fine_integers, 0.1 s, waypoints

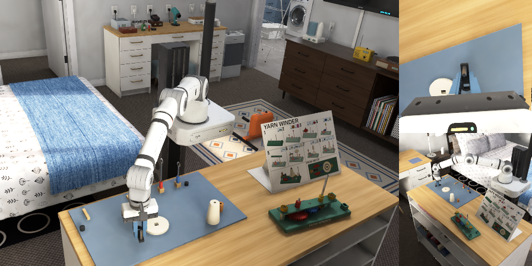R 579 -542 915, 0 0 -100, -23 -97 0, 17. Base. Camera 1436 -959 1811, -71 52 -47, 56 83 8
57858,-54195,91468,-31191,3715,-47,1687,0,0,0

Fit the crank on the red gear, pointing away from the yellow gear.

61567,-42049,97280,-30142,8912,20,0,-11,2,-4
